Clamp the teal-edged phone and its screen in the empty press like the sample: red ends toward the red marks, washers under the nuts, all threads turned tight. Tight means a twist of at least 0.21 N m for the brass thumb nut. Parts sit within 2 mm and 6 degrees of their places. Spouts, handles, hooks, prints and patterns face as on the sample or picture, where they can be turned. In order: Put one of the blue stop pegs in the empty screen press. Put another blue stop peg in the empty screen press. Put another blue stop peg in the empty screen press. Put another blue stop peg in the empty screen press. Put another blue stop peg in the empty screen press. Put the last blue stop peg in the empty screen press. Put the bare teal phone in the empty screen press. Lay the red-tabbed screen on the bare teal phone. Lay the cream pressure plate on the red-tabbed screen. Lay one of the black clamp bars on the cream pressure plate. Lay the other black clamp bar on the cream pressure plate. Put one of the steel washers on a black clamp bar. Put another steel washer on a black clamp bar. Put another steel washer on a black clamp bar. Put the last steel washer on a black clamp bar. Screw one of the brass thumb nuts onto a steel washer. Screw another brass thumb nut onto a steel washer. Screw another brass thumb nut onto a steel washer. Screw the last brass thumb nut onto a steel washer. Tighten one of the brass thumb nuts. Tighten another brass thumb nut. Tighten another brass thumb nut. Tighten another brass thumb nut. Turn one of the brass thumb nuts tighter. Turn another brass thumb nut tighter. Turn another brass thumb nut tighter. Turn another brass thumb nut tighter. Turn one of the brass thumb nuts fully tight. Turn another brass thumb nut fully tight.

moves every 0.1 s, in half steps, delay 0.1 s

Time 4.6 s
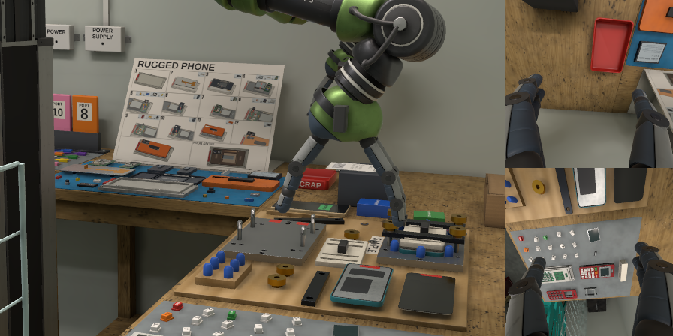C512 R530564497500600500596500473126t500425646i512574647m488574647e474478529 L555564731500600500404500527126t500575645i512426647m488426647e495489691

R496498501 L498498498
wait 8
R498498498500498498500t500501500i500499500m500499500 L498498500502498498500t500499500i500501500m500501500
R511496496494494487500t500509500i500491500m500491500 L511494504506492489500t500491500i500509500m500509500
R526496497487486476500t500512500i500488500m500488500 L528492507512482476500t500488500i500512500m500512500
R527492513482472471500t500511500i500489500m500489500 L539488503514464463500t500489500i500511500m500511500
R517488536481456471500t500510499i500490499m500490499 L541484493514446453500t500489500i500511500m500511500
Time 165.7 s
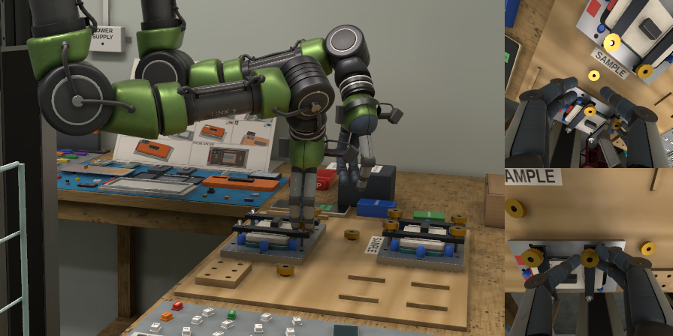C512 R524588575499600499477499403019t500481645i512518647m488517647e438536534 L548577603500600499526500403033t500525646i512476646m488475647e460536635

R500500498500604498500t500509497m500493497
R500500500502598498500i500492498
R500500500502570498500i500493498m500494498
hold
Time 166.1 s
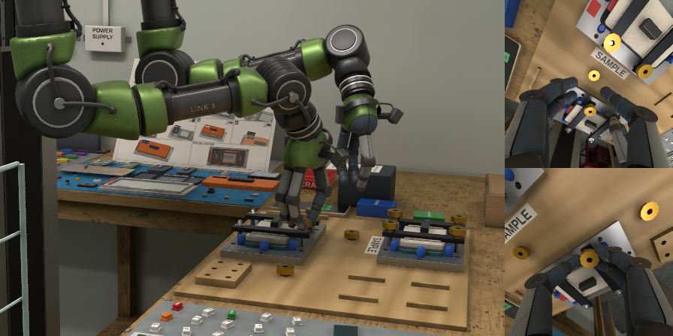C512 R524588575499600499426499433019t500481645i512517647m488516646e431536532 L548577603500600499526500403033t500525646i512476646m488475647e460536635

Rt500507498i500493498m500495498
Rt500508498m500494498
Ri500492498m500493498
Rt500509497
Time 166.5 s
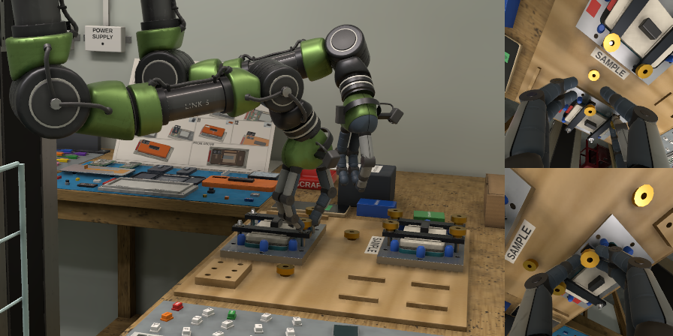C512 R524588575500600500416500446019t500481645i512518647m488517647e430536532 L548577603500600499526500403033t500525646i512476646m488475647e460536635

Rt500504499i500496499m500496499 L497504494
Rt500499500i500499500m500500499 L495514485502500500500
R498498500t500498500i500501500m500502500 L494536477
Rt500497500i500503500m500503500 L494562477
R498496500t500497500m500503500 L495574483
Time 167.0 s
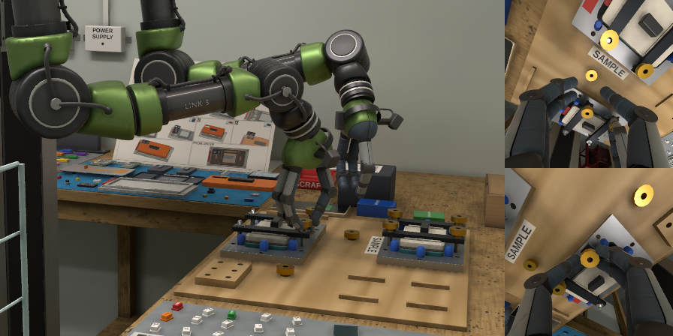C512 R524588575500600500416500446022t500479645i512519647m488518647e430536532 L548581600500600500526500403033t500525646i512476646m488475647e460536634

R498494500 L496568490500502498500
R498488500t500499500i500502500m500503500 L497546494
R498484498m500502500 L498524498
R495474497500498500500t500498500i500503500m500504500
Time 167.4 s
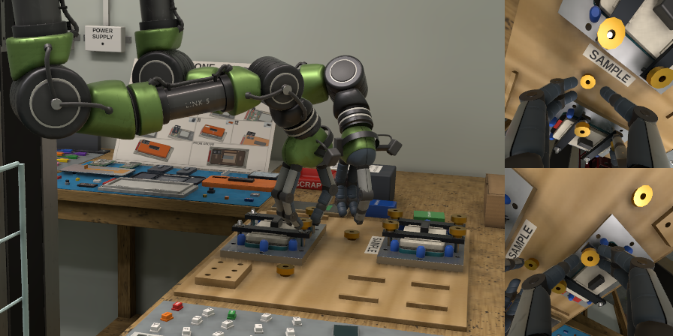C512 R524587575500600500416500446027t500477645i512521647m488521647e430536532 L548591598500600500525500403033t500525646i512476646m488475647e459536634

R495464493500492500500t500497500 L498502500
R493464479500480500500
R487476460498460500500
R480496440500442500500
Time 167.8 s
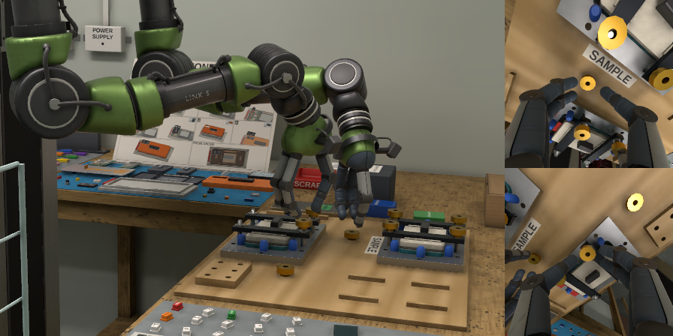C512 R524582573500600500420500440033t500475645i512524647m488524647e430536532 L548592599500600500525500403033t500525646i512476646m488475647e459536634

R476516427500426500500
R475526419502416500500
R474532417500412500500
R475532421500416500500
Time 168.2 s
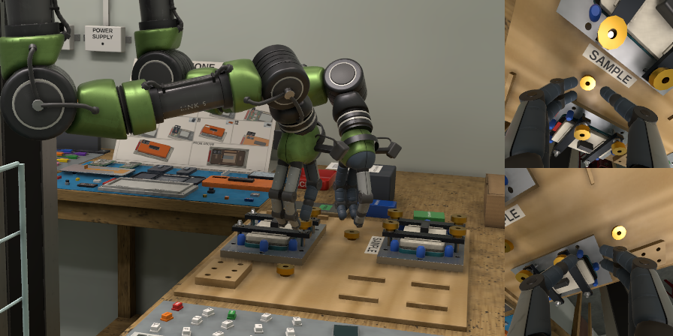C512 R520584561499600500452499412033t500474645i512524647m488525647e427537530 L548592599500600500525500403033t500525646i512476646m488475647e459536634

R478530429500424500500
R483528444502438500500
R488526461502456500500
R492520477500474500500
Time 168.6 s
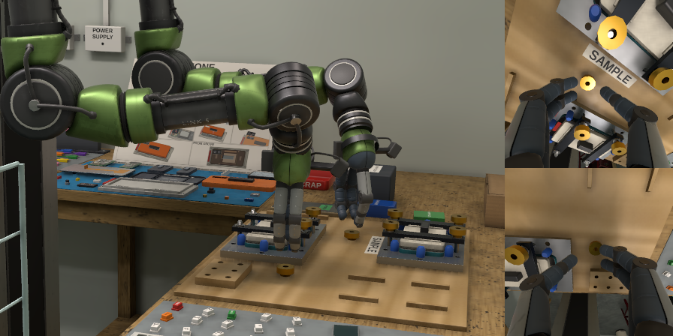C512 R517590549500600500492500400033t500474645i512524647m488525647e429537530 L548592599500600500525500403033t500525646i512476646m488475647e459536634

hold
hold
hold
hold
L498506500
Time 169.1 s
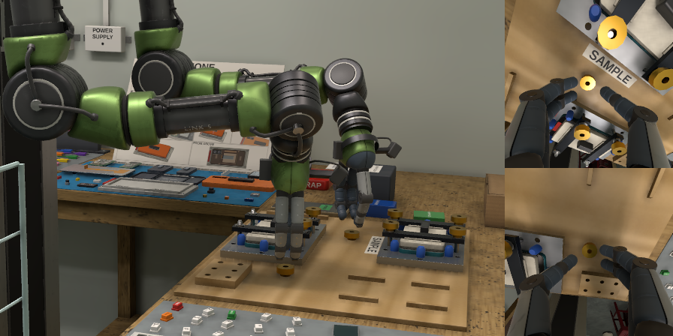C512 R516592547500600500500500400033t500474645i512524647m488525647e430536529 L548592599500600500525500403033t500525646i512476646m488475647e459536634

L498516500500498500500
L496528501
L496534501
L496532501
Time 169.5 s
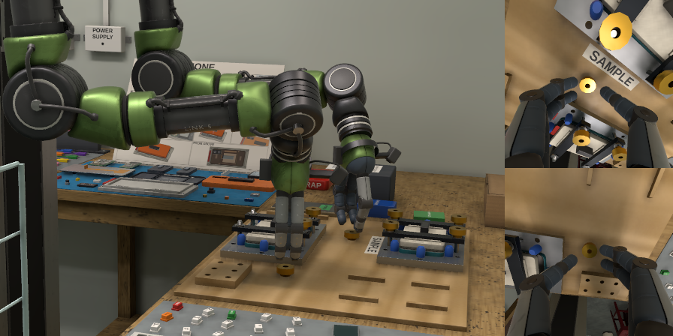C512 R516592547499600500500500400033t500474645i512524647m488525647e430536529 L548595599500600500526500403033t500525646i512476646m488475647e459536634

L498524500t500496500i500504500m500505500
Lt500495500i500505500
L498506498t500495500m500505500
Lt500495500i500505500m500506500
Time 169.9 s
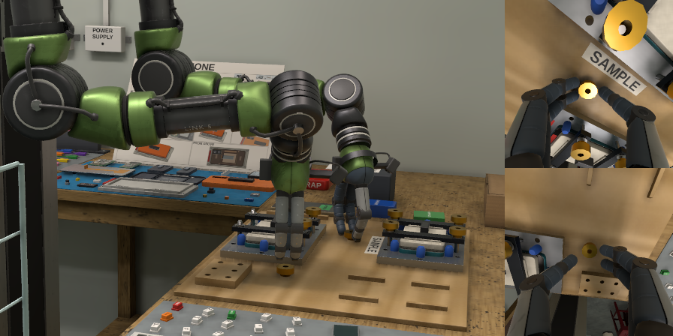C512 R516592547499600500500500400033t500474645i512524647m488525647e430536529 L548599599500600500526500403026t500522646i512479646m488479647e459536634

Lt500495500i500505500m500505500
L498500500t500495500i500500501m500505500
Lt500498499i500502499m500502499
Lt500495498i500504498m500504498
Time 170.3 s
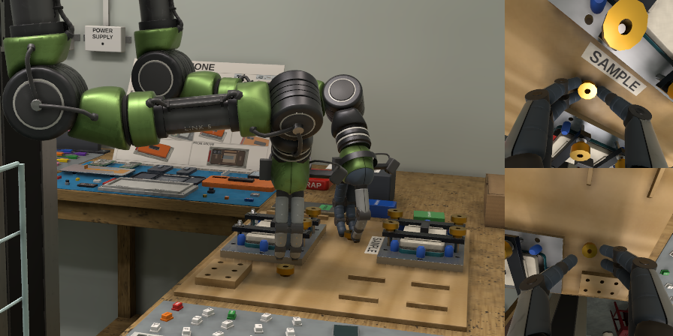C512 R516592547499600500500500400033t500474645i512524647m488525647e430536529 L548599598500600500526500403020t500519646i512481647m488482647e459536634

Lt500493496i500507497m500506497
L500492500t500494497i500505498m500504498
L500480500t500494498i500505499m500505499
L496454501
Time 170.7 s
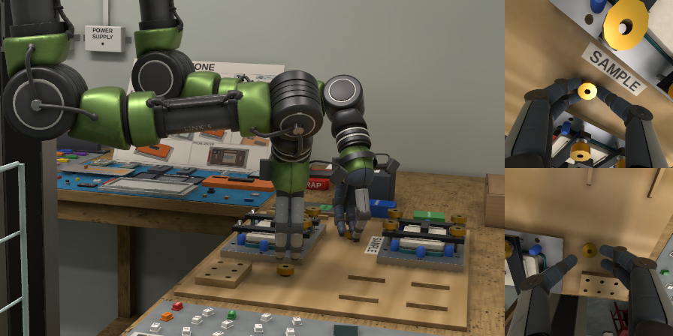C512 R516592547499600500500500400033t500474645i512524647m488525647e430537529 L548599598500600500526500403019t500518645i512481646m488483646e459536634

L490426502
L472412503
L442416503
L410438505t500493498i500507498m500506498
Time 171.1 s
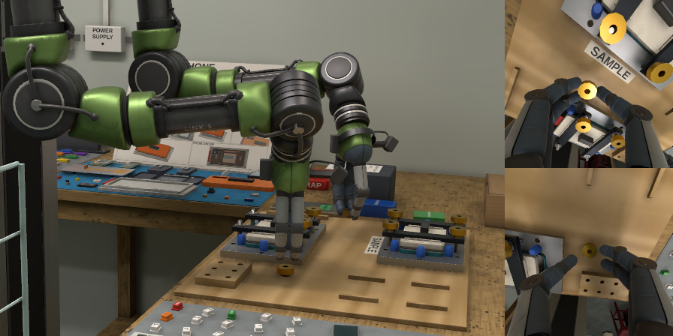C512 R516592547499600500500500400033t500474645i512524647m488525647e430536529 L546589599501600500526500403019t500518645i512481647m488483647e457537635

L386464506t500492498i500508498
L370486509m500507498
L364496510
L364502510t500492497
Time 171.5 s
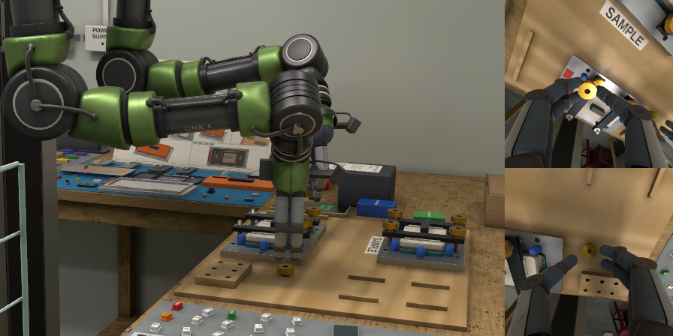C512 R516592547499600500500500400033t500474645i512524647m488525647e430537529 L527582600501600500526500403019t500518645i512481647m488483647e442536639

L372506509
L394514507
L426522504
L458522503
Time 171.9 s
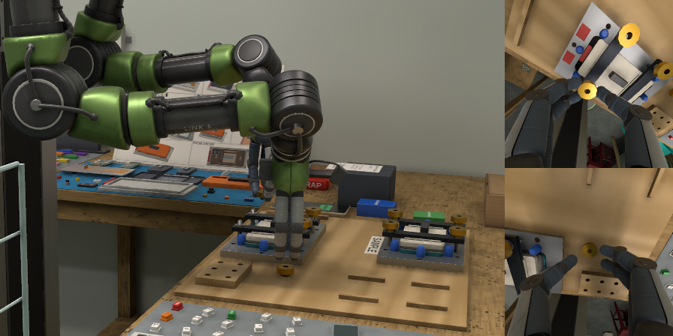C512 R516592547499600500500500400033t500474645i512524647m488525647e430536529 L508583601501600500526500403018t500518645i512481647m488483647e422531646

hold
hold
hold
L498500500
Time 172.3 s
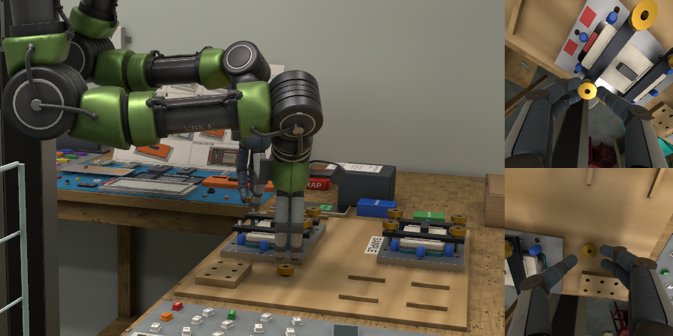C512 R516592547499600500500500400033t500474645i512524647m488525647e430536529 L503586601500600500526500403018t500518645i512481647m488483647e418530649

hold
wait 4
R498508500 L498504500
R496518501500500498500 L498510500
R496528501 L498514500
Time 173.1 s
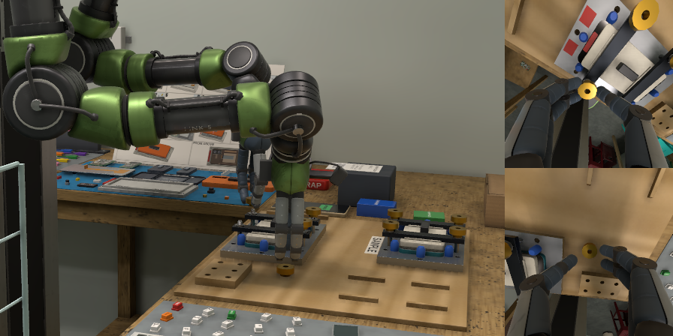C512 R516593547499600500500500400033t500474645i512524647m488525647e430536529 L503586601500600500526500403018t500518645i512481647m488483647e418530649

R496534501 L498514500500502500500
R498532500 L498510500500506500500
R498524500t500504500i500494499m500496500 L498504500500516500500
R498514500t500505500m500495500 L498502500500542500500
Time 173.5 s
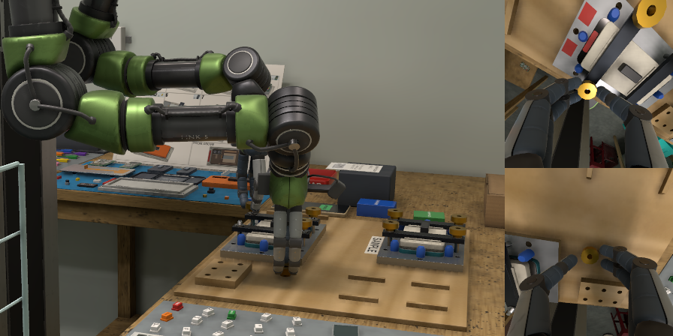C512 R516598547500600500500500400033t500474645i512524647m488525647e430537529 L503588601500600500524500403018t500518645i512481647m488483647e418530649

R498508500i500494500m500495500 L498502500500570500500
Rt500505500i500495500m500495500 L498502500498592500500
Rt500505500i500495500m500495500 L498500500498600500500
Rt500505500i500500499m500495500 L498500500498602502500
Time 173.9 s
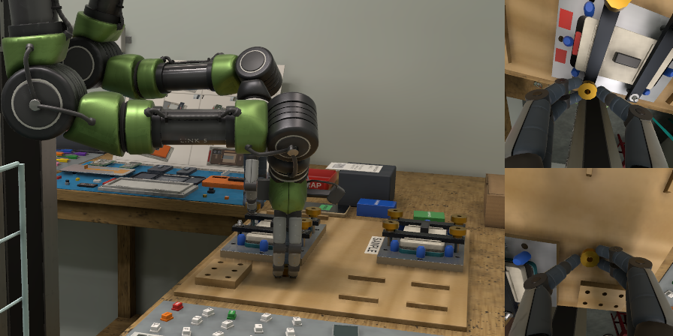C512 R516599547500600500500500400022t500480645i512518647m488519647e430536529 L503588602500600500485500401018t500518645i512481647m488483647e422532646

Rt500501499i500498499m500499499 L498500500500598502500
Rt500504498i500495498m500496498 L498500498500570502500
Rt500507497i500492498m500494498 L498500498
Rt500506498i500494499m500495499
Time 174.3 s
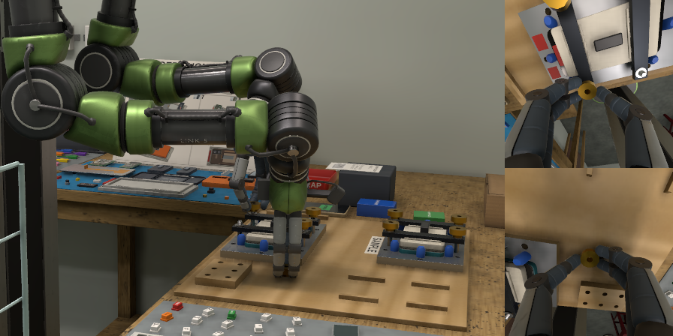C512 R516600547500600500500500400020t500481645i512517646m488518646e430537529 L503588602500600500440500420018t500518645i512481647m488483647e431534643

Rm500496499 L498500498500506500500t500493498i500508497
Ri500496499
hold
hold
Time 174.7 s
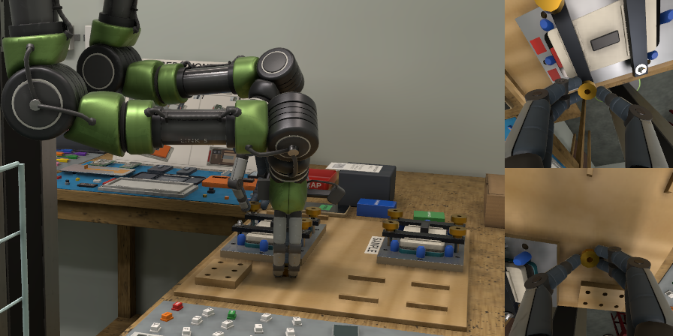C512 R516600548500600500500500400020t500481645i512517647m488518647e430537529 L503588602500600500436500423018t500518645i512482647m488483647e432535643

Lt500496499i500504499m500503499
Lt500499500i500500501m500501500
Lt500502500i500498500m500498500
R498498498 L498498500t500503500i500497500m500497500
R498488500 L498496500t500503500m500497500
R495474505 L498492500i500498500
R484460527500498500500 L498486500i500499500
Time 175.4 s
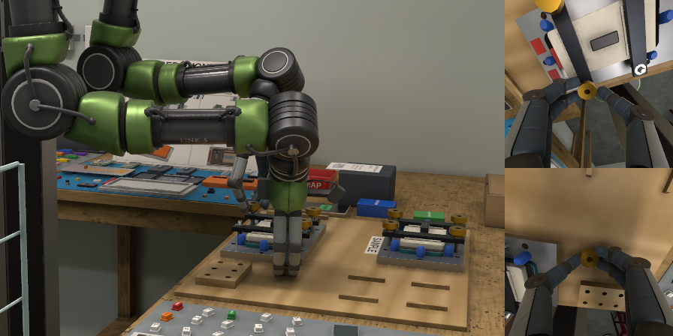C512 R516599547500600500499500400020t500481645i512517647m488518647e430537529 L503588602500600500436500423025t500521645i512478647m488480647e432535643

R470450553500494500500 L498482500500498500500t500504500i500497500m500496500
R456448580500490500500 L505478503500494500500
R447452598500490500500 L516474510500488500500
R440458607500488500500t500506498i500495498m500495498 L535470519500474500500
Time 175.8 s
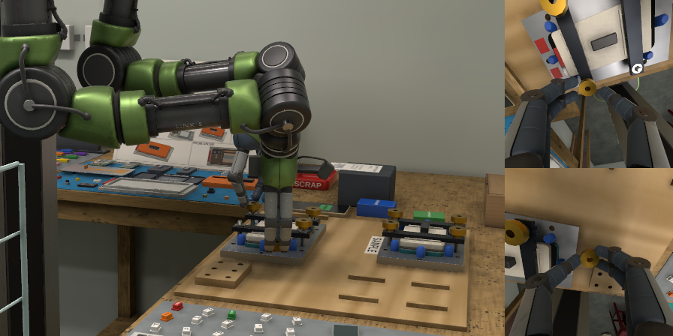C512 R511591556500600499503499400020t500481645i512517647m488518647e426537530 L503585602500600500438500422031t500525645i512476647m488477647e432535642

R441462609500488500500t500507498i500494498m500494498 L555468528500462500500
R442468605502488500500t500508498 L569468535500452500500
R448478593502490502500t500508497i500493498 L571468537500452500500
R461494569m500494498 L555476529500460500500
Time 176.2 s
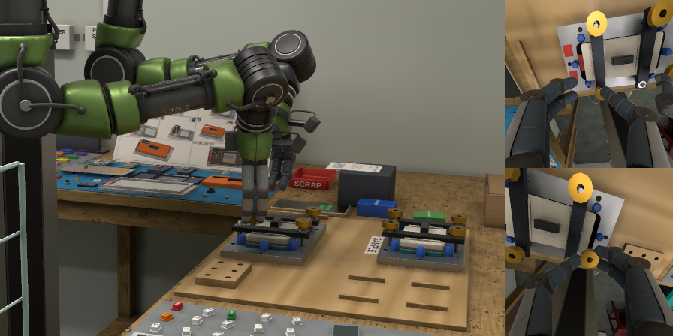C512 R501585574501600499510499401019t500481645i512517647m488518646e422537529 L512580606499600500456500410033t500525645i512475647m488476647e436535640

R475508545502496500500 L540482520500472498500
L520490511500484498500
R493506509500498500500
hold
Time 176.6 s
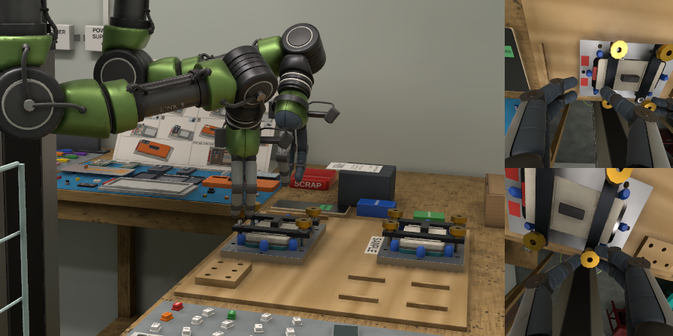C512 R498586582500600500512499401019t500481645i512517647m488518646e421537529 L519577610500600499471499404033t500525645i512475647m488476647e440536638

R498500500
L498500500
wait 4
R498504498502500500500
R498510498
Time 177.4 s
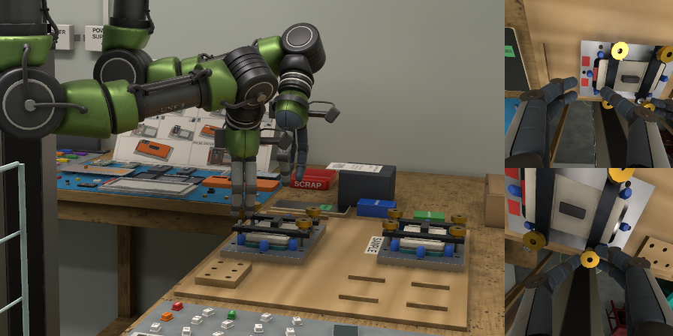C512 R498586582500600499513499401019t500481645i512517647m488518646e422537529 L519577610500600500472500404033t500525645i512475647m488476647e440536638

R498514498
R498514500500502500500
R498508500500506500500
R498504500500516500500
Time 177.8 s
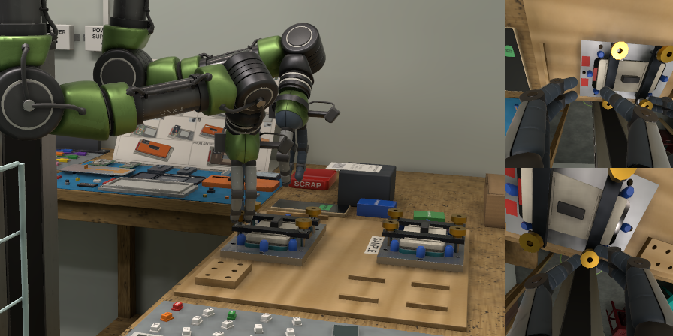C512 R498588582500600500513500401019t500481645i512517647m488518646e421537529 L519577610500600500472500404033t500525645i512475647m488476647e440536638

R498500500500542500500t500505499i500496499m500496499
R498500500500570500500
R498500498500590500500m500495499
R500500498500600498500t500507498i500495498m500495498
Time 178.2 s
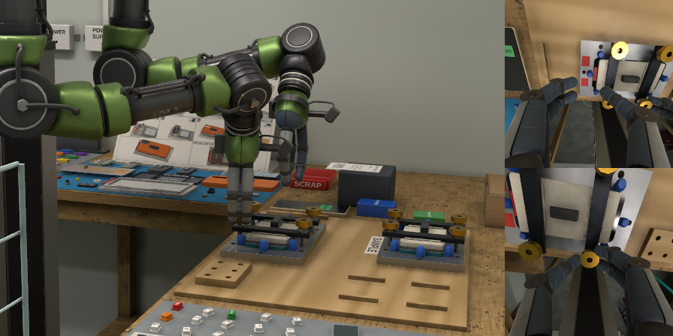C512 R498588582499600500492500400019t500481645i512516647m488518646e419537527 L519577610500600500472500404033t500525645i512475647m488476647e440536638

R500500500500602498500t500508498i500494498m500494498
R500500500502596498500
R500500500502568498500t500509497
R500500500502538498500t500508497
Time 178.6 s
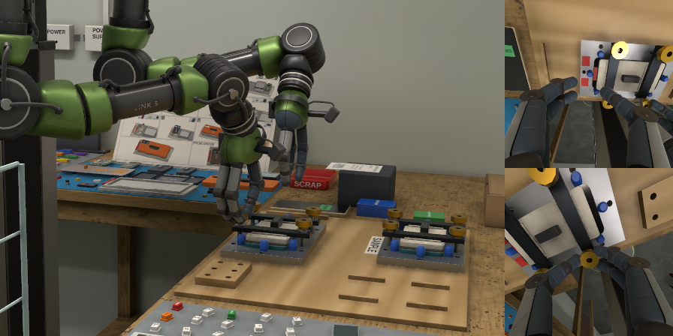C512 R498588582499600499439499421019t500481645i512516646m488517646e414536523 L519577610500600500472500404033t500525645i512475647m488476647e440536638

hold
hold
R498500500
hold
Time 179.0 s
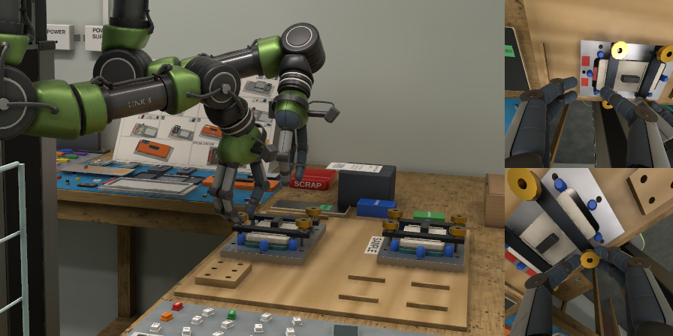C512 R498588582500600500427500432018t500481645i512516646m488518646e413536522 L519577610500600500472500404033t500525645i512475647m488476647e440536638

R498500500500484500500t500504499i500497499m500497499 L501500496500496500500
R498500500500458500500t500501500i500499500m500500501 L506504489502488500500
R498500500500436500500t500499500i500501500m500502500 L516510473502474500500
R498500500500422500500t500497500i500503500m500503500 L527518455500458500500
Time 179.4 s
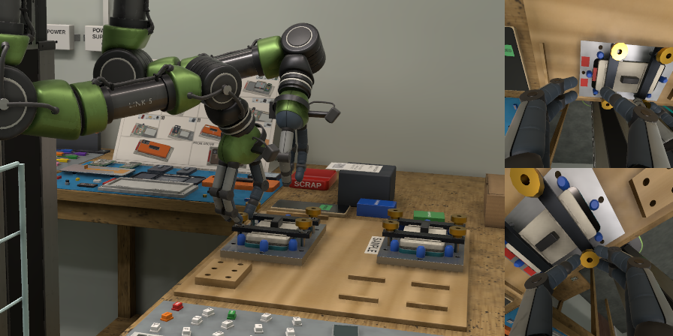C512 R498588582500600500433500426020t500481645i512517646m488518646e413536523 L520577609500600500474500403033t500525645i512475647m488476647e440536638

R498498500500418500500t500496500i500504500m500504500 L537526441500444500500
R498498500502416500500t500495500i500507500m500505500 L544528434500436498500
R498496502502430500500t500496500 L539526439500442498500
R498498502502456500500t500498500i500504500 L530518450498454498500
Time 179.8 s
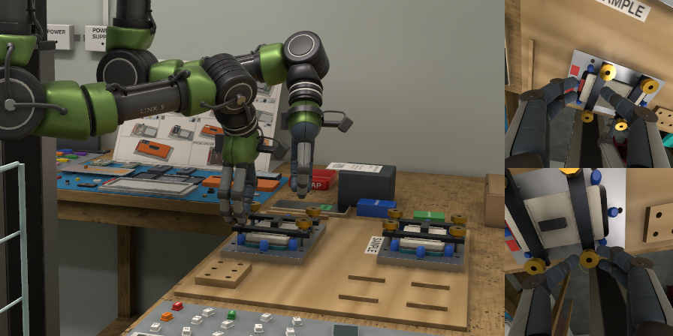C512 R498588582500600499467499406026t500477645i512520647m488521647e416536526 L524581602499600501497501400033t500525645i512475647m488476647e442536638

L517510469498470498500
hold
hold
L498500498
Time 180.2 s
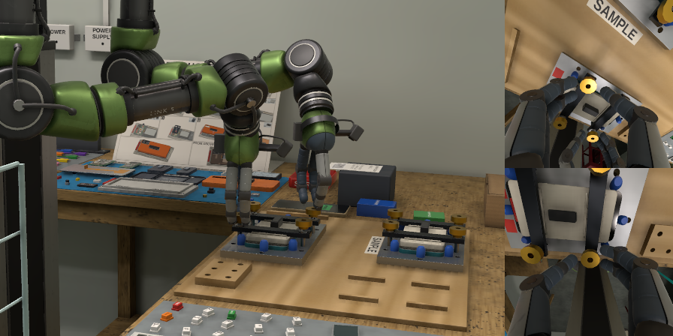C512 R498588582500600500492500400033t500474645i512524647m488524647e418537527 L530584594500600500523500403033t500525645i512475647m488476647e444536638

hold
hold
hold
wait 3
R496500490 L498504500
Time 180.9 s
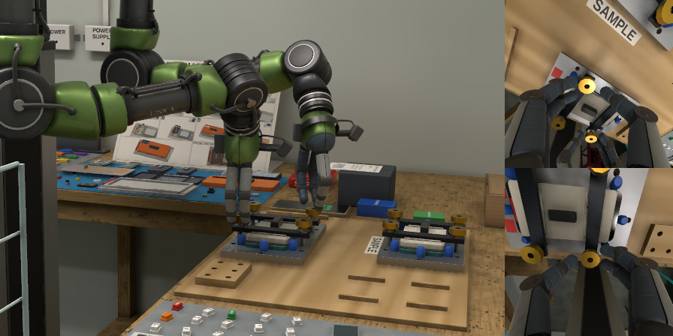C512 R498588582500600500491500400033t500474645i512524647m488524647e418537527 L530584594500600500524500403033t500525645i512475647m488476647e444536639

R499500482 L498510502
R511500478 L498516502
R522500476 L498518502
R525500470498500500500 L495518509
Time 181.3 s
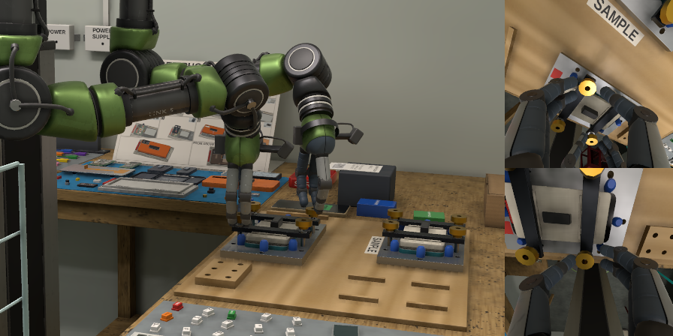C512 R498588580500600501492501400035t500473646i512524647m488524647e418537527 L530586595500600500524500403033t500525645i512475647m488476647e444536639

R520500462 L492516513
R505500457t500504499 L480510515
R489500457t500505499 L468504513
R472500464t500506499 L460500519
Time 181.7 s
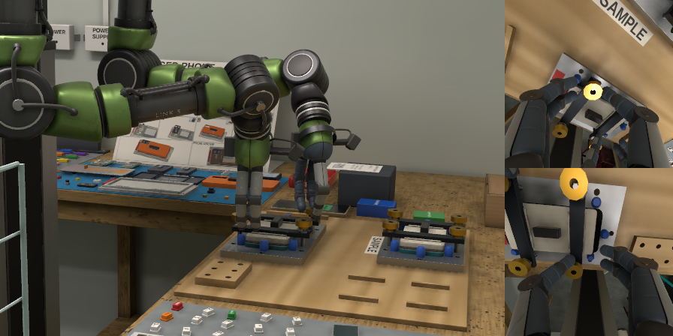C512 R502588574500600500491500400036t500471646i512524647m488524647e419537528 L529588597500600500524500403035t500527646i512475647m488476647e442536639

R458500476t500506499 L462500528
R450500494 L476500538t500496500
R453502510 L491500546t500494499
R464500526t500499501 L513500544
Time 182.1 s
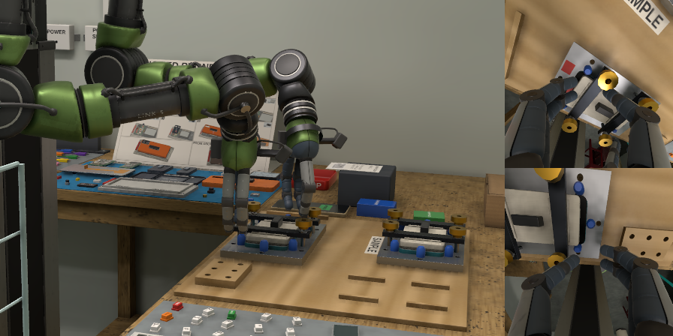C512 R496588570500600500491500400030t500478645i512524647m488524647e413536526 L523589601500600500523500403036t500529646i512475647m488476647e436535640

R478500536t500497501 L530500536t500494499
R495500543t500496501 L544500521t500496499
R511502541 L547500504
R528500534t500495501 L542500487t500502501
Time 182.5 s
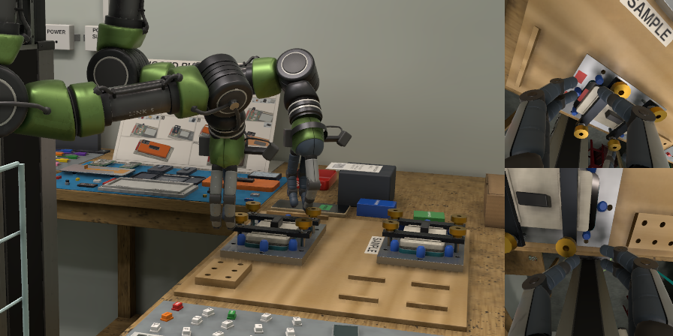C512 R492589576500600499492499400030t500478645i512524647m488524647e411536524 L527589606500600500523500403028t500521644i512475647m488476647e438536639

R538500522t500495501 L536500474t500504501
R546500507 L520500462t500506502
R547500488 L507500454t500508502
R536500472t500501499 L485500456t500509502
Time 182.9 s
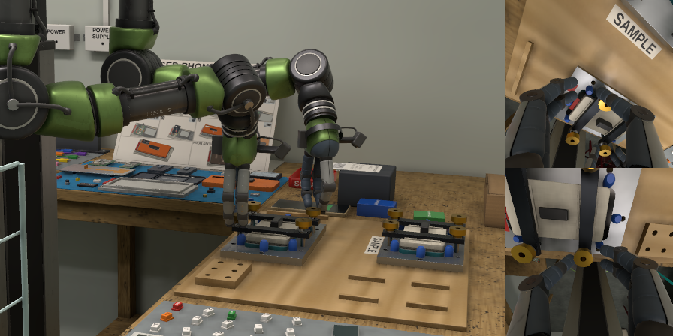C512 R498589580500600500492500400036t500471646i512524647m488524647e417536527 L533589603500600500524500403027t500519644i512475647m488476647e444536638

R522498460t500502499 L470500462t500509502
R501498457t500503499 L454498477t500507501
R485498458 L448498494
R470498466t500504499 L453498512
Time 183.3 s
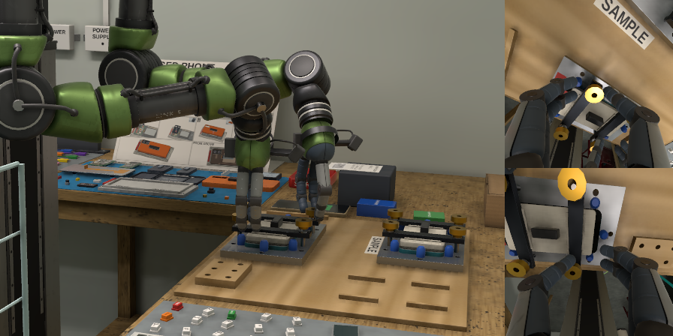C512 R502589574500600500491500400036t500471646i512524647m488524647e419537528 L529589597500600500524500403037t500530646i512475647m488476647e442536639

R460500478 L466500526t500498500
R453502496t500503500 L481500535t500496499
R453502510t500500501 L495500541t500495499
R462502526t500498501 L513500542t500493499
